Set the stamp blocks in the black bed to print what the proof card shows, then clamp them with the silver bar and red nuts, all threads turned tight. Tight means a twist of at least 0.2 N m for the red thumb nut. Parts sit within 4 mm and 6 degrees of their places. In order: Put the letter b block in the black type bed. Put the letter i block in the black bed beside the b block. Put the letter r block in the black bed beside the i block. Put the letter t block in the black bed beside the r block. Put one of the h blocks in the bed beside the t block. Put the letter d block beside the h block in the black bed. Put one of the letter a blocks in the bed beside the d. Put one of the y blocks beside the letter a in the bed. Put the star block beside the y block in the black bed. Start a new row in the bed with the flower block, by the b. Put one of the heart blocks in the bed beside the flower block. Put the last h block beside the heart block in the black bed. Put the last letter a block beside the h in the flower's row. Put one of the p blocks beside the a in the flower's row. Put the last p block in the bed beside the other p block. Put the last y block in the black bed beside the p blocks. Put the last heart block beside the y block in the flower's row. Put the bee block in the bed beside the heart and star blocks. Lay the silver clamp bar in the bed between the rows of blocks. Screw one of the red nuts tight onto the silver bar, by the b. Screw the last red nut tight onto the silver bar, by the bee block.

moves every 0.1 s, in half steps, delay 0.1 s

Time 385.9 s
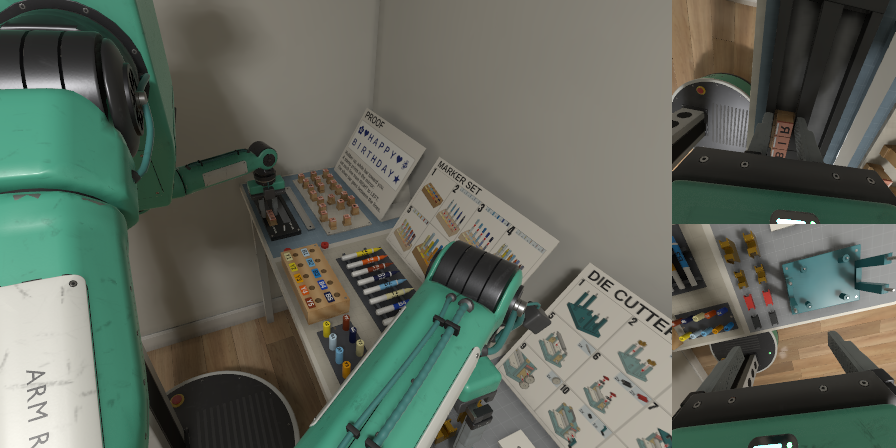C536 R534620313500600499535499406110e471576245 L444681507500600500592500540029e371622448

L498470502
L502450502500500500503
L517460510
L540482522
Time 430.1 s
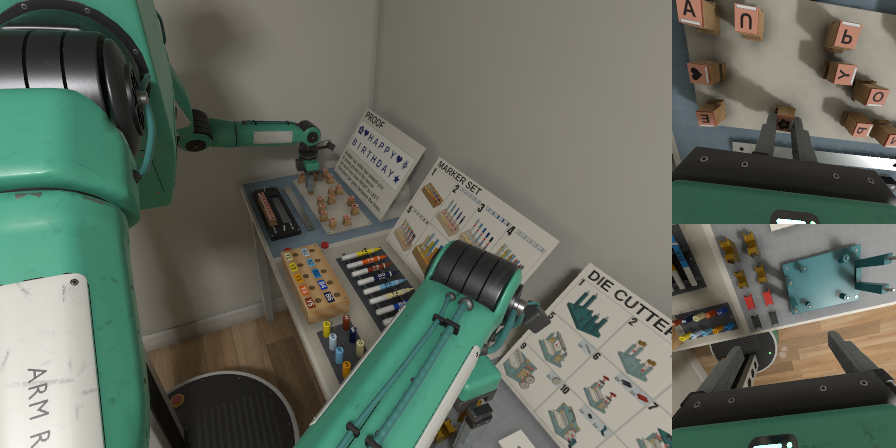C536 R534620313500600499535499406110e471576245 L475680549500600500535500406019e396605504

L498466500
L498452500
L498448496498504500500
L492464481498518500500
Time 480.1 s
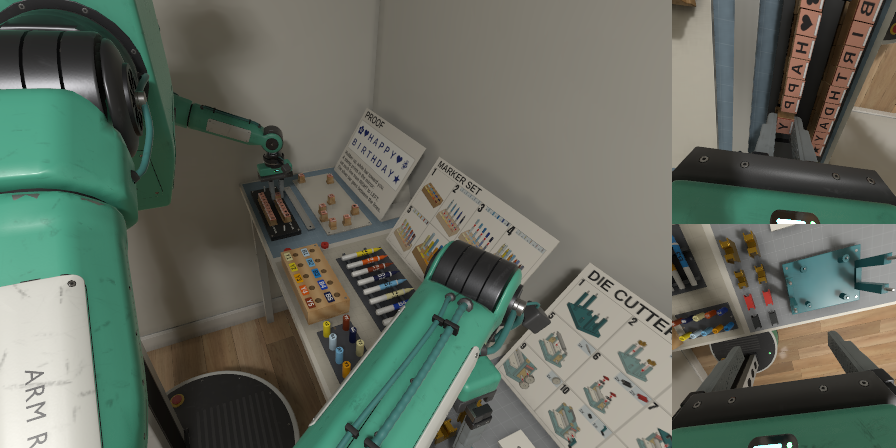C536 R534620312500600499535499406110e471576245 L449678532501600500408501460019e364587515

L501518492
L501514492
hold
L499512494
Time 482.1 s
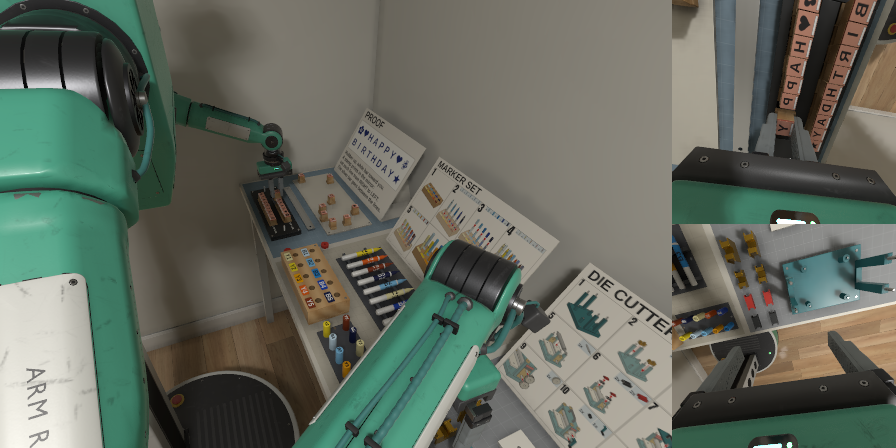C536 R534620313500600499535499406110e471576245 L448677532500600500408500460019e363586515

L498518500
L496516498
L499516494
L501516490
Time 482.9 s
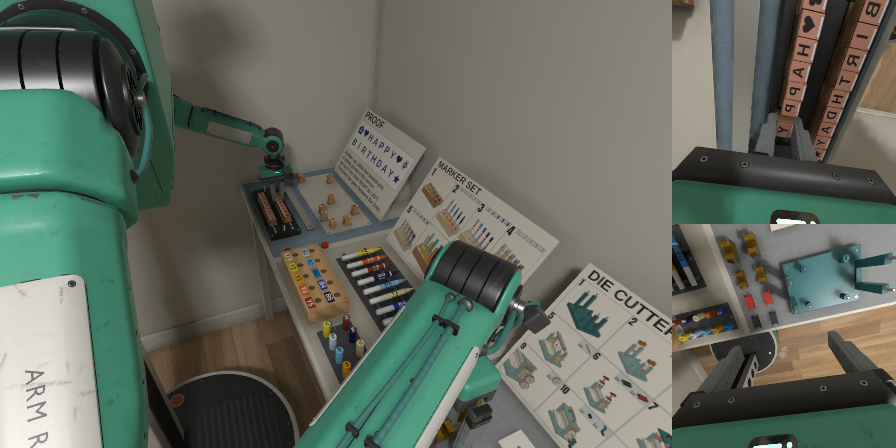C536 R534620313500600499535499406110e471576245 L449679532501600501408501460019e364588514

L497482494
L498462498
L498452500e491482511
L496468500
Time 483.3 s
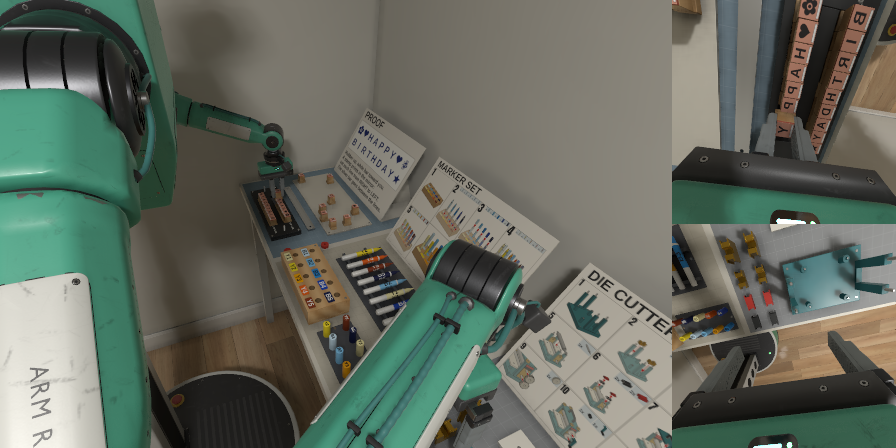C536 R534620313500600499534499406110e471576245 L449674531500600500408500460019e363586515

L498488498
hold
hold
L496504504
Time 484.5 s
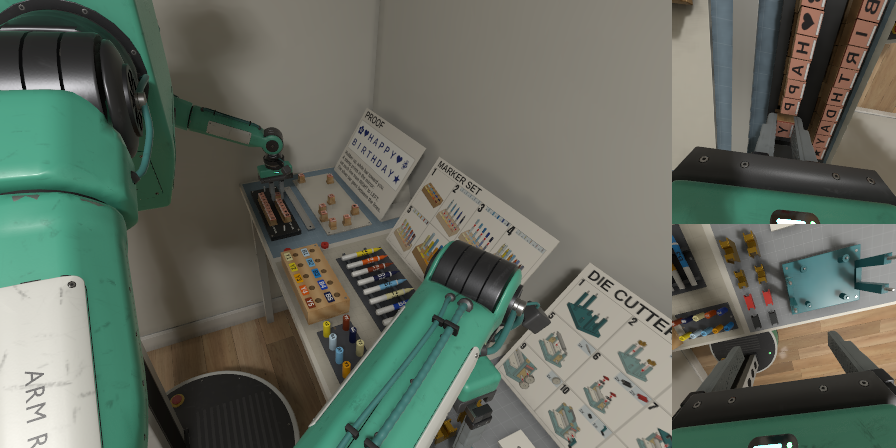C536 R534620312500600499535499406110e471576245 L449679532501600501408501460019e364588514

L501516490
hold
hold
hold
L497502494
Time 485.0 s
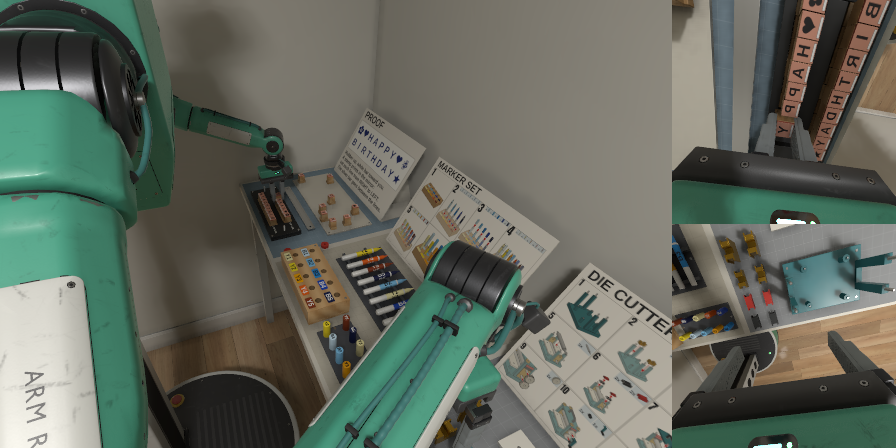C536 R534620313500600499535499406110e472576245 L449679532501600501408501460019e364589514

L497486494
L498462498
L498448498
L496464498
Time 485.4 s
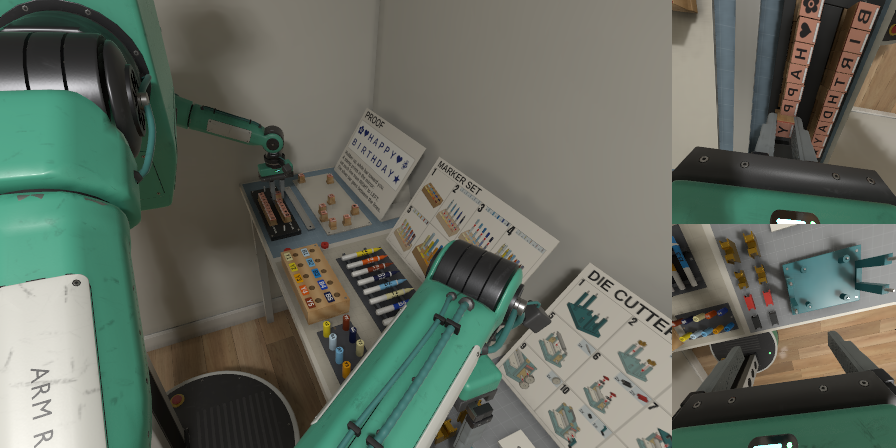C536 R534620313500600499534499406110e471576245 L449674531501600500408501460019e363585516

hold
hold
hold
hold
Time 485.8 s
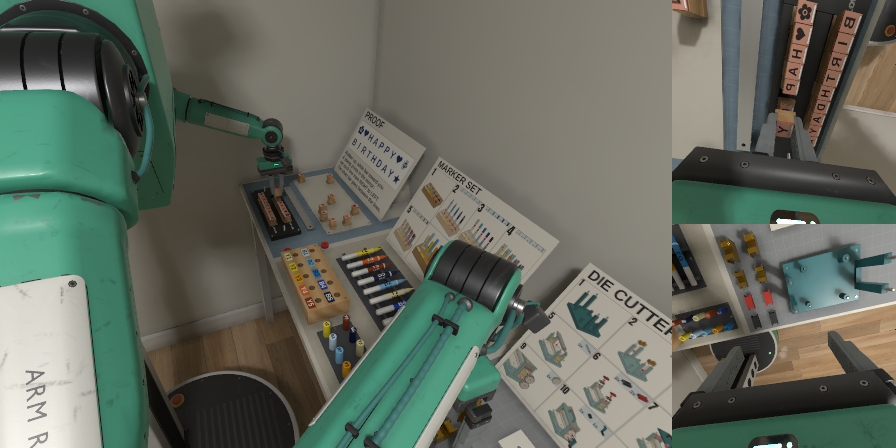C536 R534620313500600499535499406110e471576245 L449671531500600500408500460019e362584517

L491498513
L484500525
L486504525
L491512515
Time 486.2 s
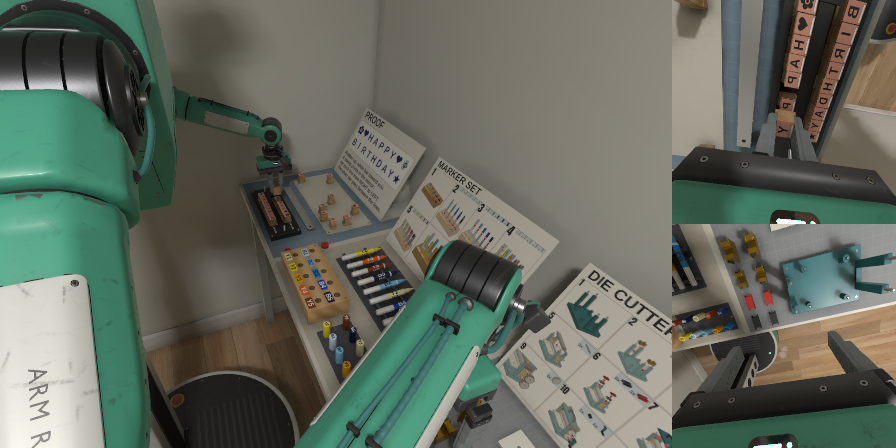C536 R534620313500600499535499406110e471576245 L447671534500600500408500460019e362583518

L495522506e507516489
L498530500e509522485
L498524500e509518491
L498514500
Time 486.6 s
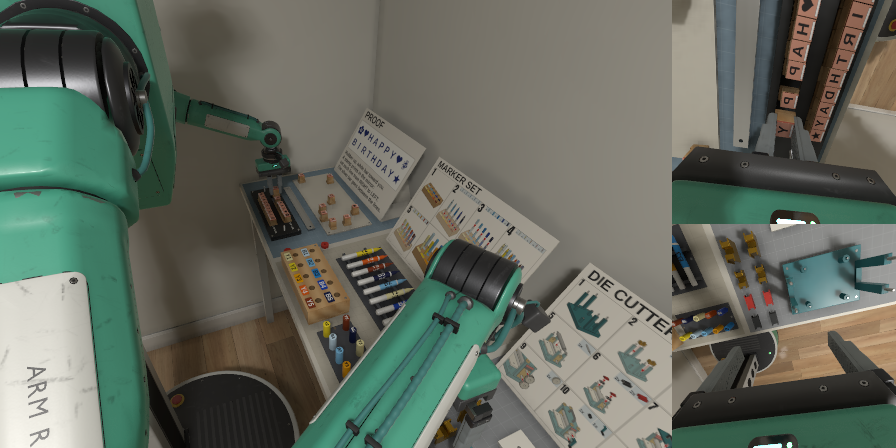C536 R534620313500600499535499406110e471576245 L446676536500600500408500460019e363585516

L498504500500500500500
hold
hold
L498500500
L498502500
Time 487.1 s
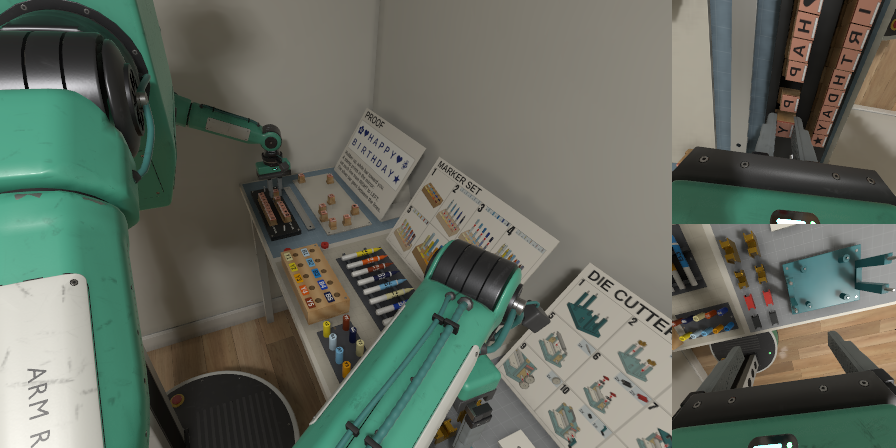C536 R534620313500600499535499406110e471576245 L446678536500600500408500460019e363586515

L498506498
L498510498
L498512500
L498510498
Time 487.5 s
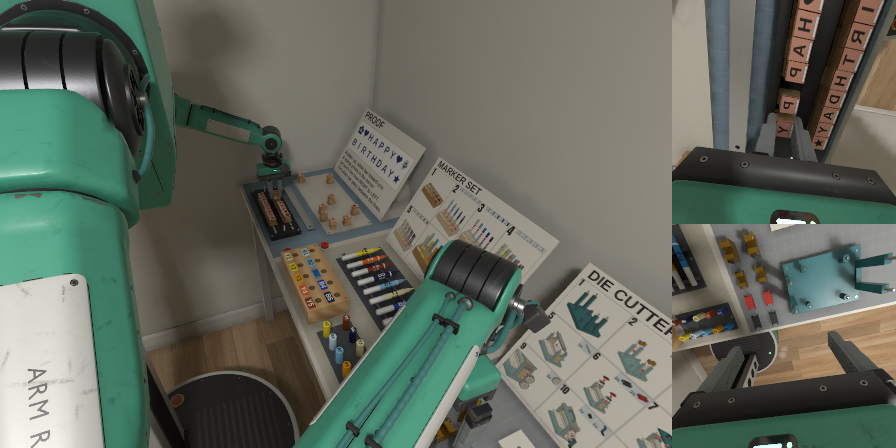C536 R534620313500600499535499406110e471576245 L446680536500600500408500460019e363587515

L503506486
L508500477
L508498477
L508498483
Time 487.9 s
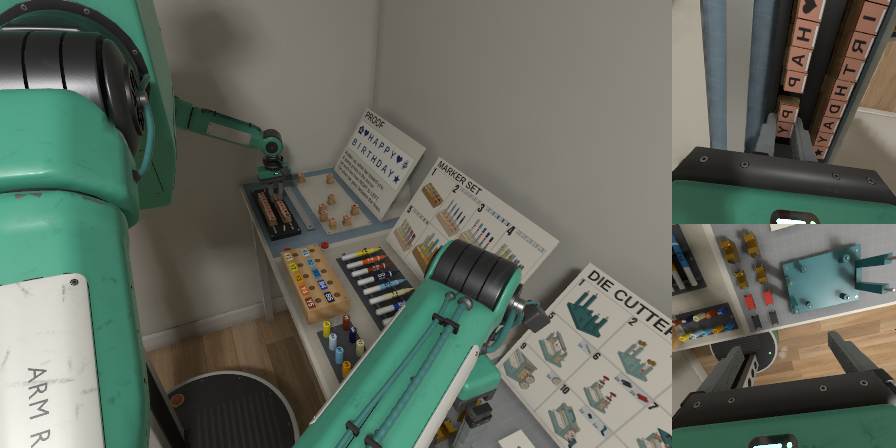C536 R534620313500600499535499406110e471576245 L447681533500600500408500460019e364589514

L505498490
L500498496
L500498498
hold
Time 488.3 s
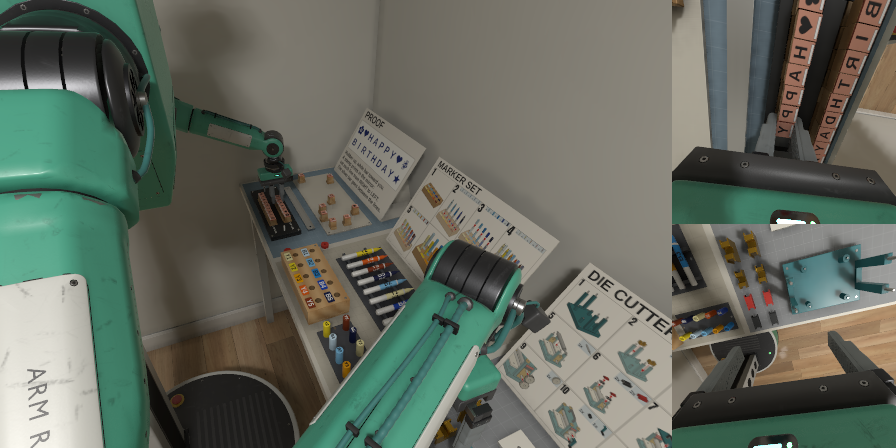C536 R534620313500600499535499406110e471576245 L449681531500600500408500460019e365590513

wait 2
L500498500500500500510
hold
L498500498
hold
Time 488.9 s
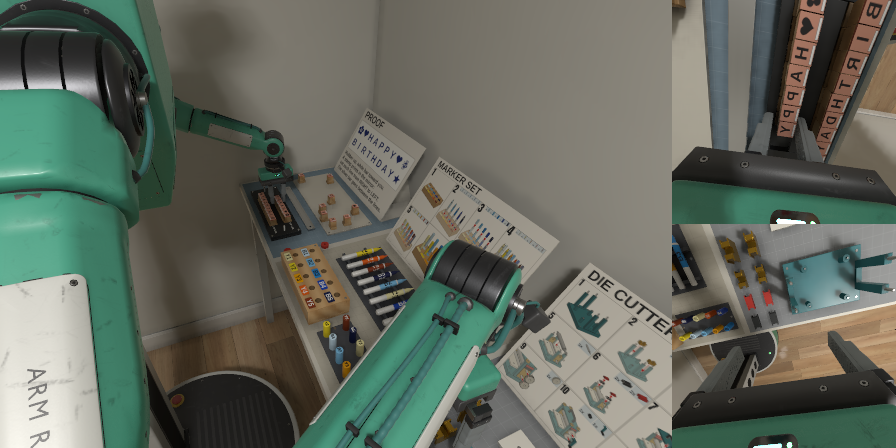C536 R534620313500600499535499406110e471576245 L449681531500600500408500460029e365590513

L496482498
L498452500
L510446499500500500503
L529468493500502500500
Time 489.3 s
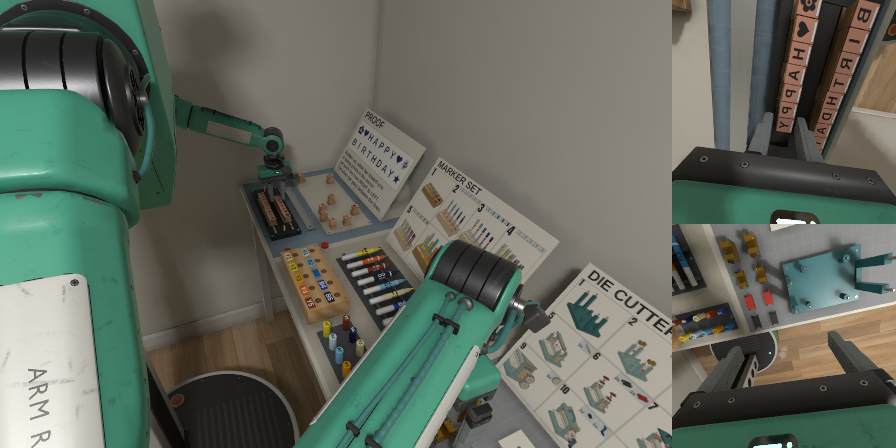C536 R534620313500600499535499406110e471576245 L449676531500600500408500460029e363587515

L562486485500504500500
L600490479500504500500
L623490473500504500500
L627490471500506500500
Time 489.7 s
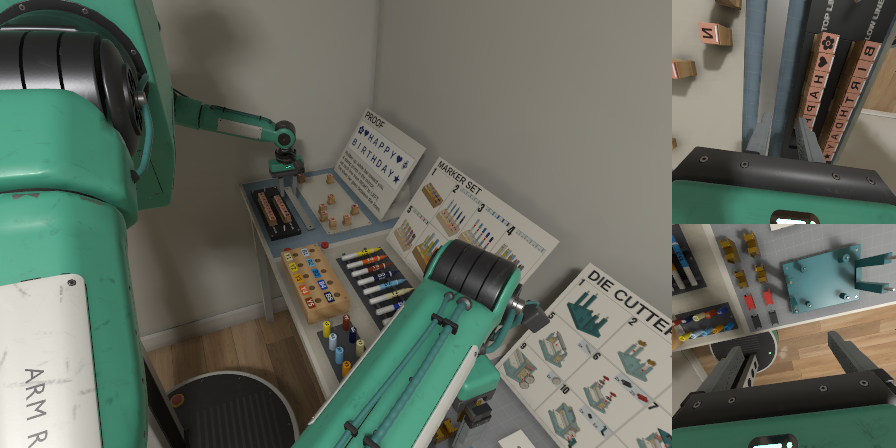C536 R534620313500600499535499406110e471576245 L463672528500600500408500462032e374592515

L627494471502506498500e619542470
L627498471502506498500
L625502471500506500500
L627506473500506498500
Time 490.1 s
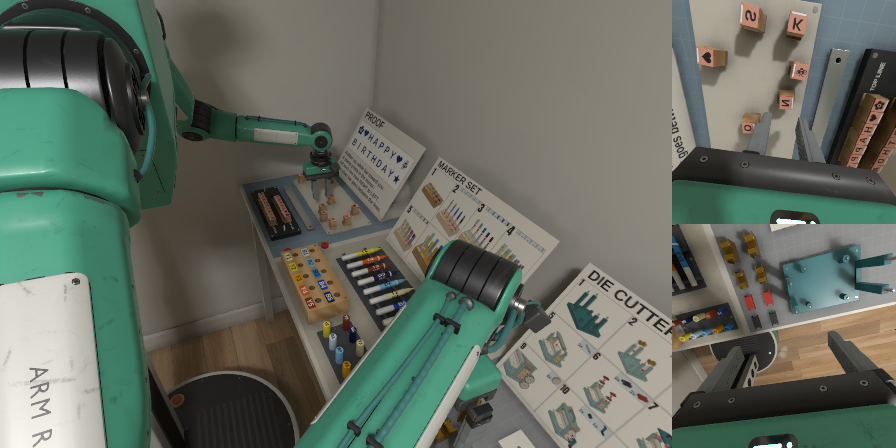C536 R534620313500600499535499406110e471575245 L491671521500600500406500466032e400601509

L608508478502504498500
L576506483
L541502490500502498500
L512500497
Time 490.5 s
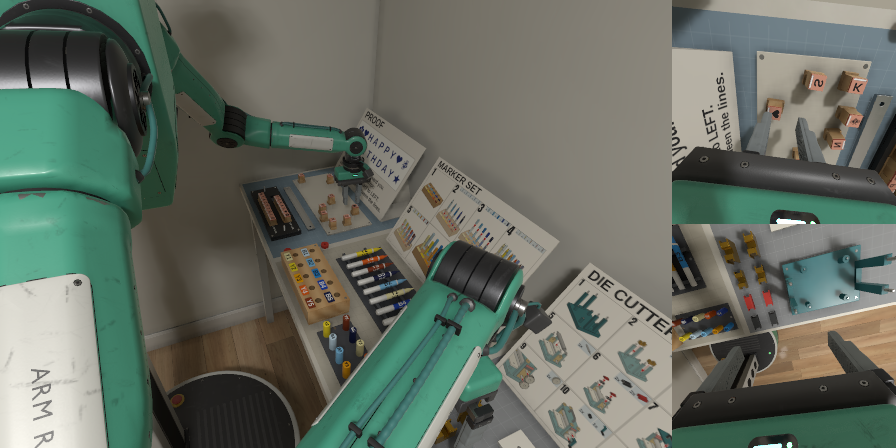C536 R534620313500600499535499406110e471575245 L515673516499600500405499469032e424601502

hold
hold
hold
L498522504
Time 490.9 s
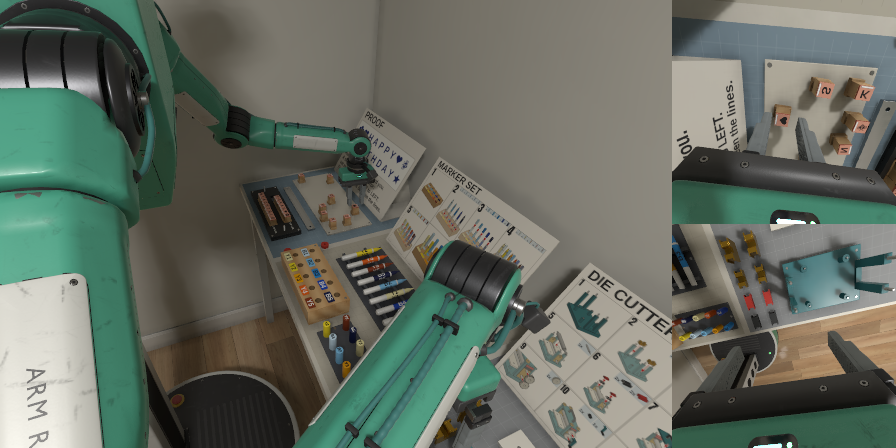C536 R534620313500600499535499406110e471575245 L517673515500600500405500470032e426601501

L497540506
L498532502
L498516500
hold
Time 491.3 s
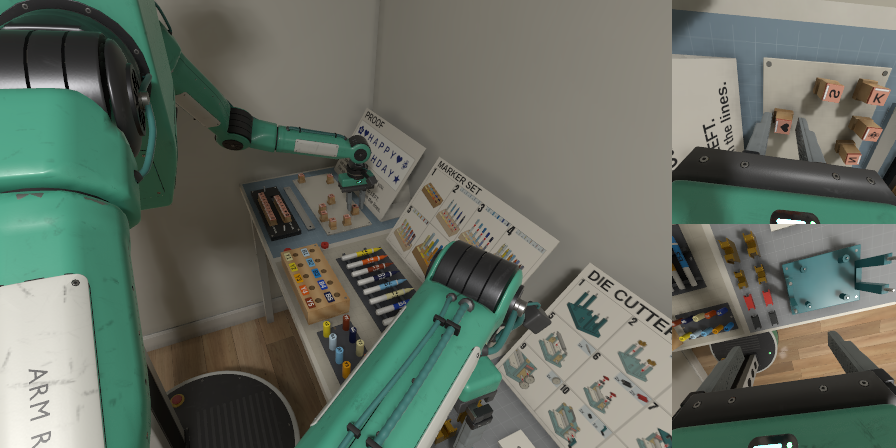C536 R534620313500600499535499406110e471575245 L517679516500600499405500470032e427602500

L498500500500500500468
hold
hold
hold
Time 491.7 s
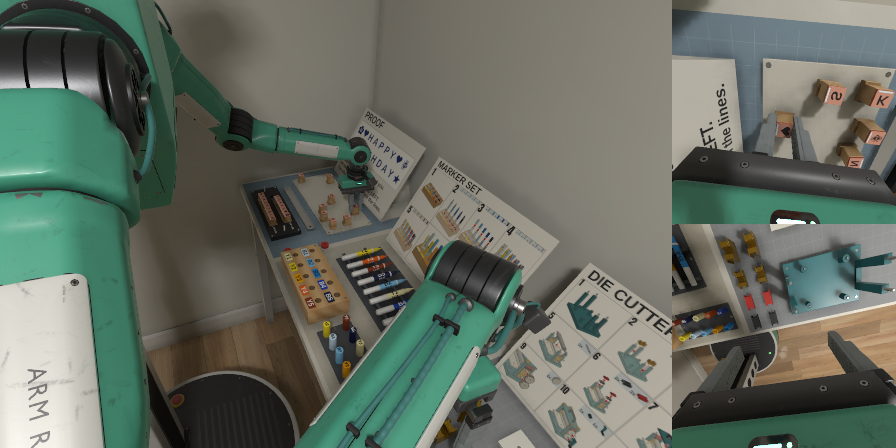C536 R534620313500600499535499406110e471575245 L517680516500600499405500470019e428602499

L498496502
L498482502
L498464500
L496452498
L494450499500496500500
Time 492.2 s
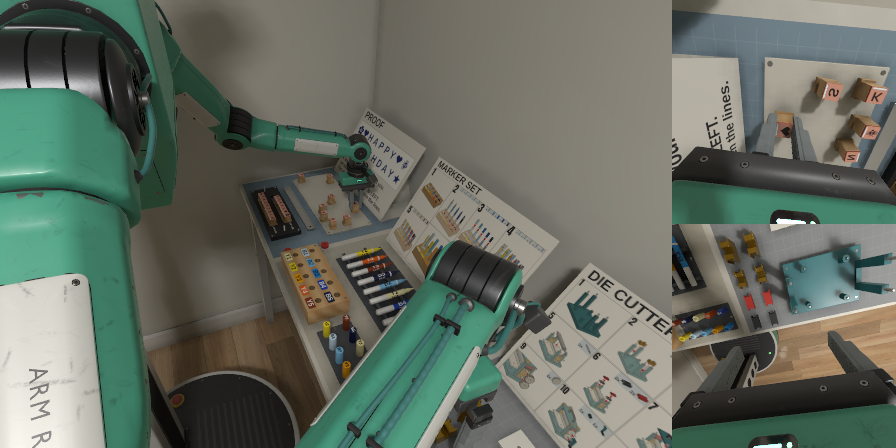C536 R534620313500600499535499406110e471575245 L517676516500600500405500470019e426602501

L484466505500482500500
L469486509500462500500
L446494515500430500500
L426492521500404500500
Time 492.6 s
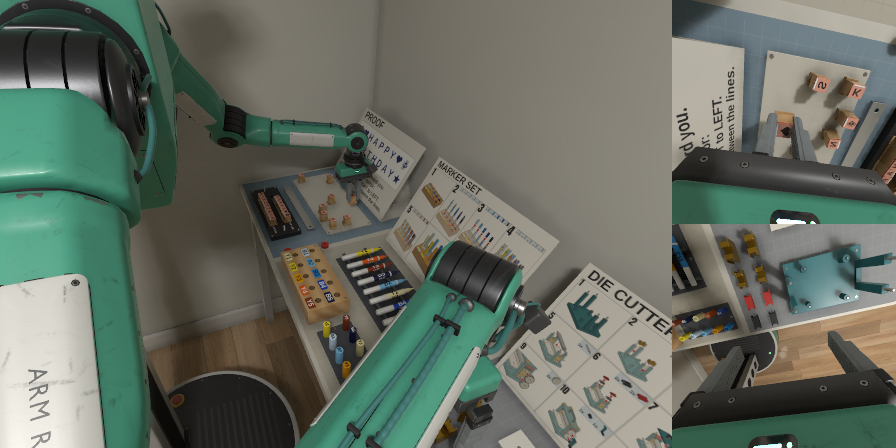C536 R534620313500600499535499406110e471575245 L514669517500600500410500456019e421602503

L415492525500394500500e430530480
L415494525500392500500
L418498523500394500500
L420498523500392502500
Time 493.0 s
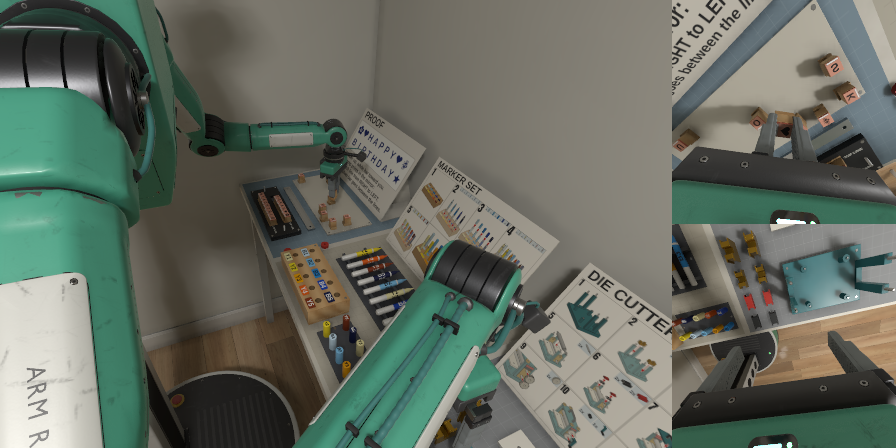C536 R534620313500600499535499406110e471575245 L494668523501600500477500403019e401609498

L420498523500392502500
L417498525500392500500
L415500525500392500500e457530440
L417500525502392500500
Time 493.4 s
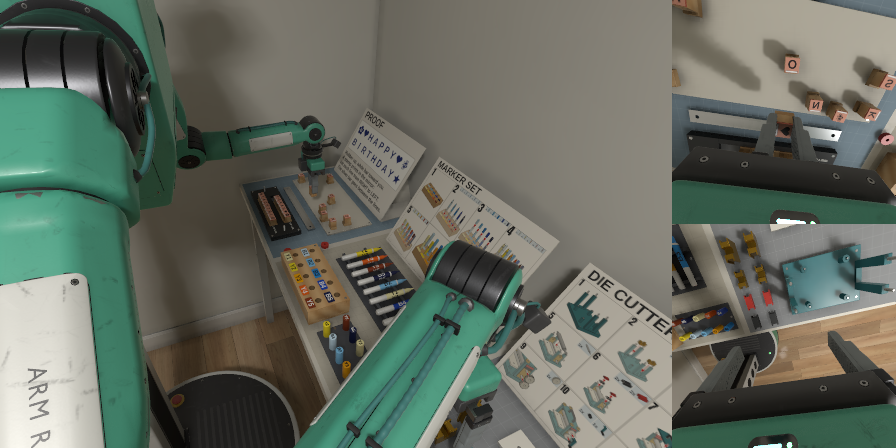C536 R534620313500600499535499406110e471575245 L478668527501600500548499412019e392613490

L419502525502392502500
L419502525500392500500
L419504525500392500500
L422506523500398500500
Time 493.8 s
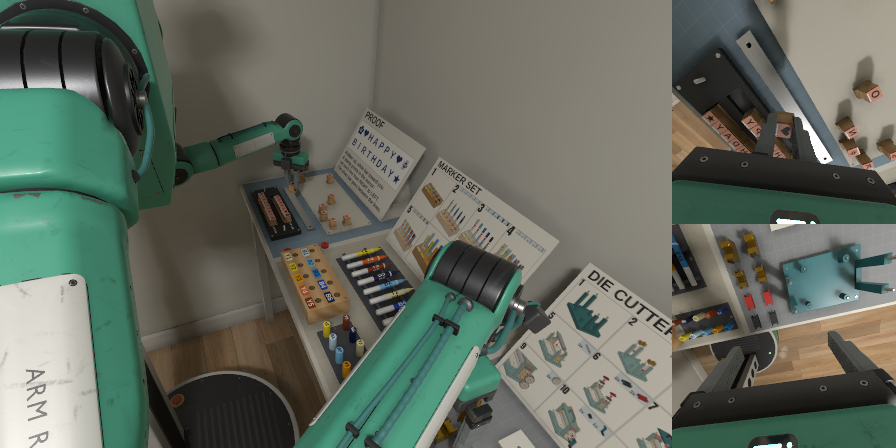C536 R534620313500600499535499406110e471576245 L457668533501600500599499487019e385621472

L440504519500420500500
L463502513500448502500
L483500507502476502500
L496500502502494500500
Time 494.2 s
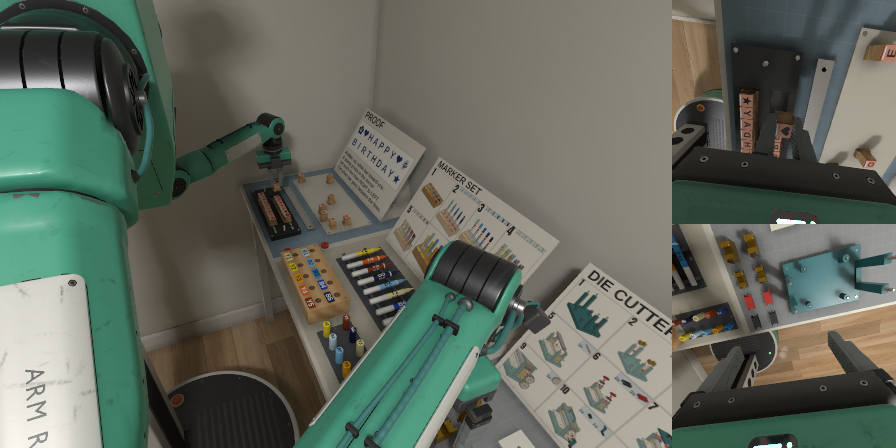C536 R534620313500600499535499406110e471576245 L446669536500600500593500537019e387622466

hold
hold
L497504492
L495512488
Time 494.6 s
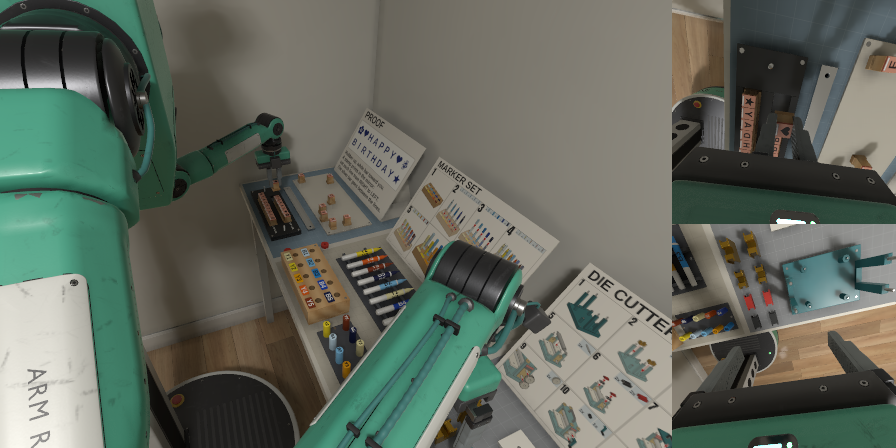C536 R534620313500600499535499406110e471576245 L445669537500600501592500540019e387623465

L495526491
L498534498
L498528500
L498516500
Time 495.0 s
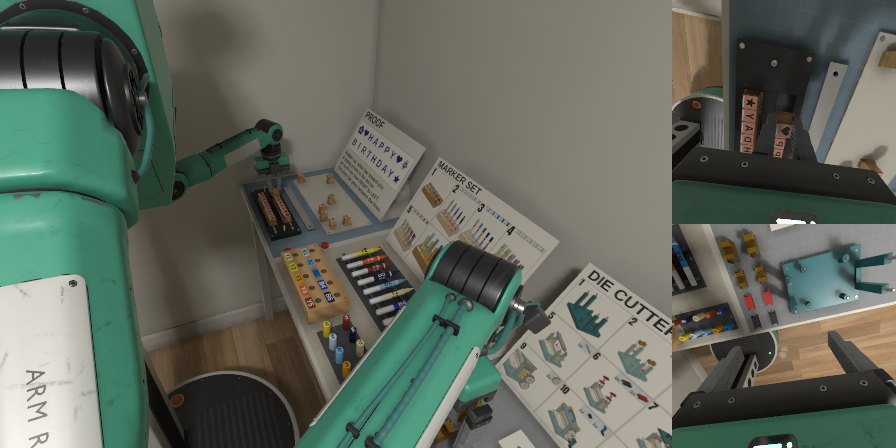C536 R534620313500600499535499406110e471576245 L445676535500600500592500540019e386623463

L498508500
hold
hold
L498502500
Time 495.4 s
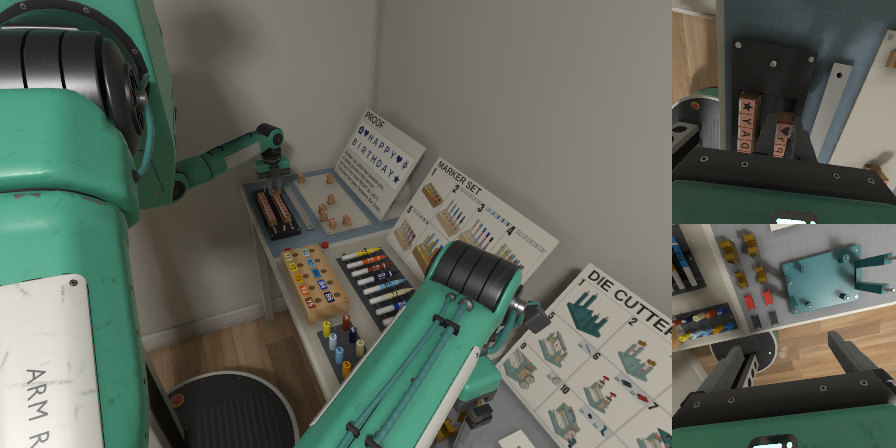C536 R534620313500600499535499406110e471576245 L445677535500600501592500540019e386623462

L498506500
L498510500
L498514500
L498512500
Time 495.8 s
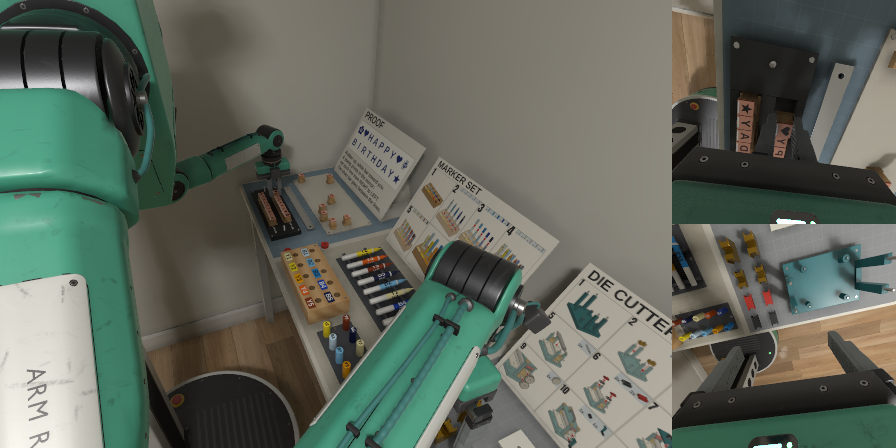C536 R534620313500600499535499406110e471576245 L445679535500600501592500540019e386623462

L498508500
L502502496
L505500492
hold
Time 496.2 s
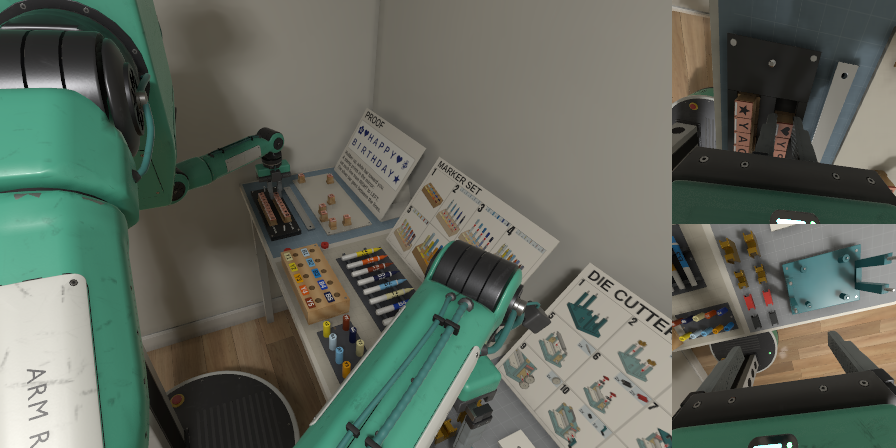C536 R534620313500600499535499406110e471576245 L445681534500600501592500540019e387623462

hold
hold
L500498498
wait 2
L500500498498500500510
hold
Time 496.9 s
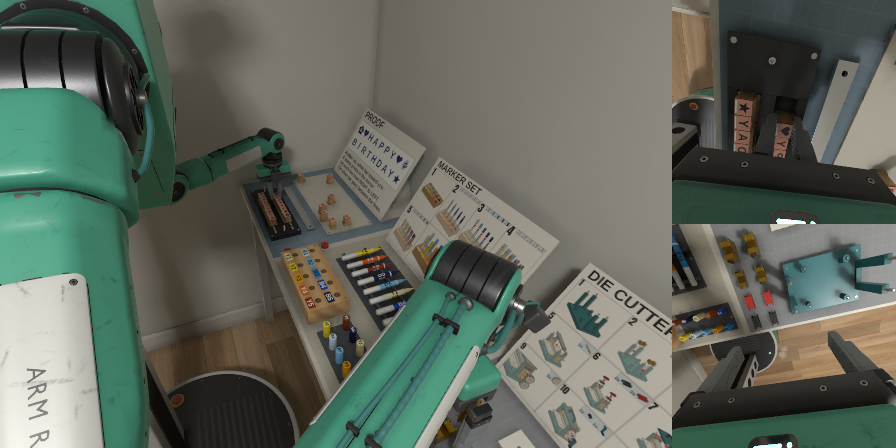C536 R534620313500600499535499406110e471576245 L445681534499600501592500540019e387623462

L500498498
hold
L498494500
L498468500
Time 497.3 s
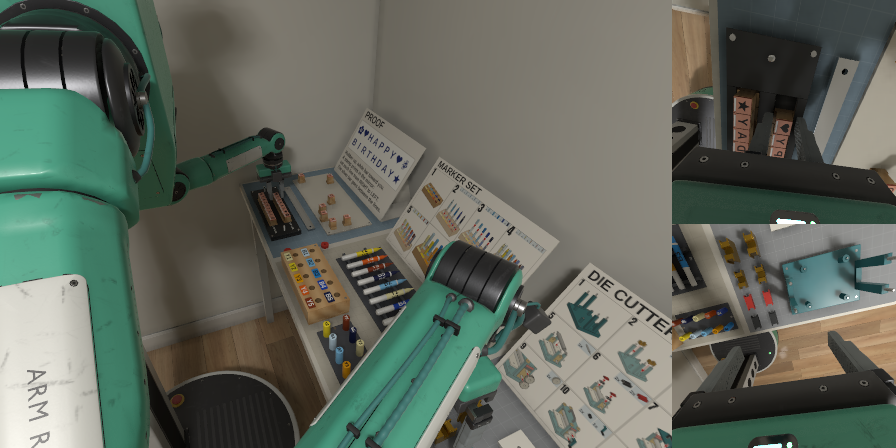C536 R534620313500600499535499406110e471576245 L446680533499600500592501540029e387623462

L500446498500500500503
L515456489
L536478477500502500500
L568488458
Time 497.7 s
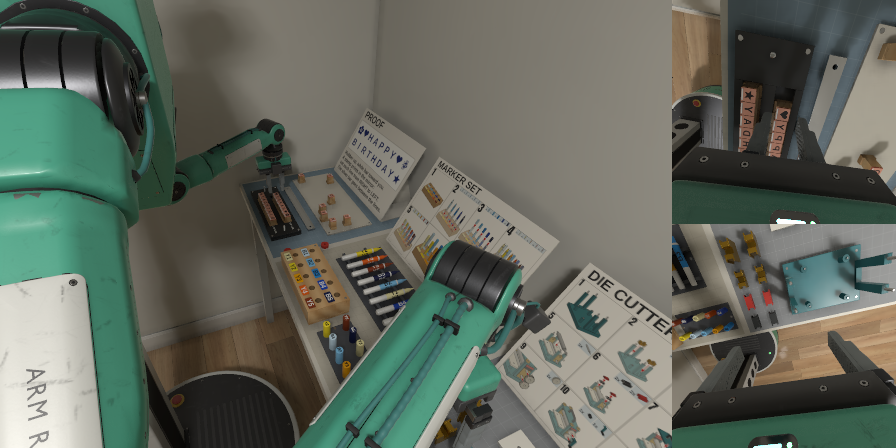C536 R534620313500600499535499406110e471576245 L447672532500600500592500540032e387623462

L592490442500504500500
L604492433
L604496433500504498500e562502481
L604504435500504498500
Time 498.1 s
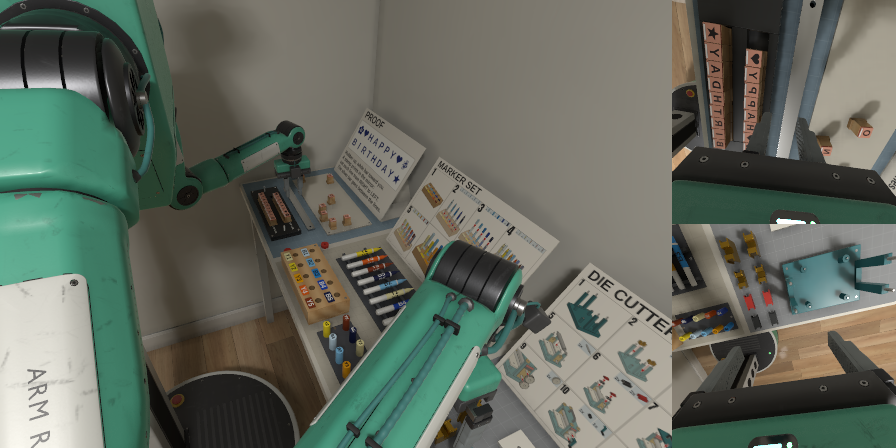C536 R534620313500600499535499406110e471576245 L466670521499600500593501537032e399624458

L598510438500504500500
L575508452
L547506468500502498500
L521504486
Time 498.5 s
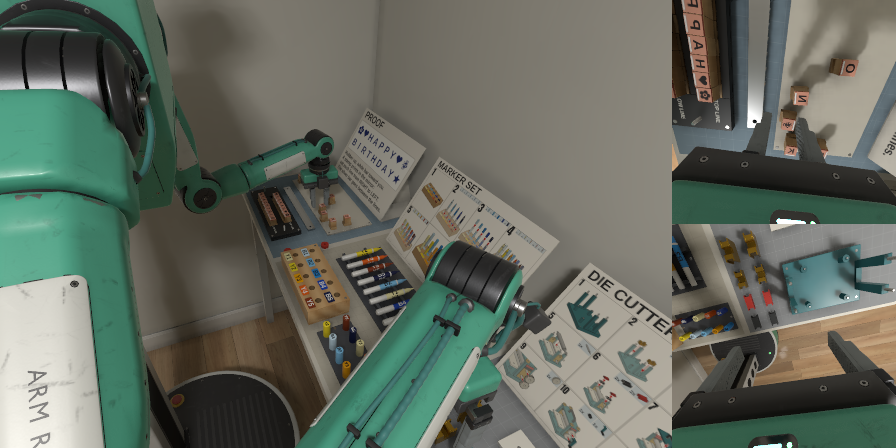C536 R534620313500600499535499406110e471576245 L488672508499600500594501535032e412624454

hold
hold
hold
hold
